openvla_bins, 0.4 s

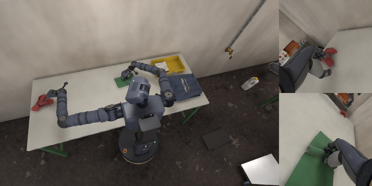R -157 -153 1639, -8 51 86, -90 34 -29, 9, tips 16 38 122, 20 62 125, 4 63 124, -13 59 122, -28 61 109. L -805 27 1381, -30 42 86, 92 35 15, 45, tips 15 -17 124, 21 -77 126, 4 -76 125, -13 -77 121, -28 -79 109. Base. Camera 2170, 5 -50 -87

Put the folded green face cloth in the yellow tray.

130 123 121 128 128 128 0 128 128 128 128 128 128 128 127 128 128 128 128 128 128 128 128 128 128 128 128 128 118 128 128 128 128 128 128 128 128 128 128 128 128 128 128 128 128 128 128
